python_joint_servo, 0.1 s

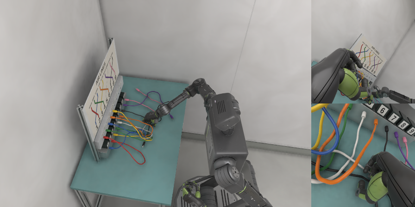R joints 16 68 -41 109 27 -54 74, 444 -374 -2, 4 10 -99, 92 -39 0, 9, tips 17 29 106, 18 63 107, 6 43 74, -10 40 66, -22 39 60. L joints -48 13 28 134 143 -62 -31, 208 180 250, 8 -99 9, -87 -11 -49, 17, tips 17 -25 106, 17 -69 108, 6 -44 75, -10 -40 66, -21 -39 59. Torso joints 456. Base. Camera 370 875 1746, 1 -64 -77, -100 0 -2
right.servo_j([0.271, 1.181, -0.715, 1.901, 0.473, -0.946, 1.289])
right.gripper.move(0.009)
right.move_thumb(0.017, 0.029, 0.106)
right.move_index(0.018, 0.063, 0.107)
right.move_middle(0.006, 0.043, 0.074)
right.move_ring(-0.010, 0.040, 0.066)
right.move_little(-0.022, 0.039, 0.060)
left.servo_j([-0.841, 0.235, 0.495, 2.339, 2.488, -1.089, -0.534])
left.gripper.move(0.017)
left.move_thumb(0.017, -0.025, 0.106)
left.move_index(0.017, -0.069, 0.108)
left.move_middle(0.006, -0.044, 0.075)
left.move_ring(-0.010, -0.040, 0.066)
left.move_little(-0.021, -0.039, 0.059)
torso.move(0.456)
base.move(0.000, 0.000, 0.000)

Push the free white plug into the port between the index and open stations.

right.servo_j([0.271, 1.179, -0.717, 1.897, 0.477, -0.946, 1.285])
right.gripper.move(0.011)
right.move_thumb(0.018, 0.029, 0.106)
right.move_index(0.017, 0.066, 0.108)
right.move_middle(0.006, 0.043, 0.075)
right.move_ring(-0.010, 0.040, 0.067)
right.move_little(-0.021, 0.039, 0.060)
left.servo_j([-0.841, 0.235, 0.494, 2.339, 2.487, -1.088, -0.534])
left.move_thumb(0.017, -0.024, 0.106)
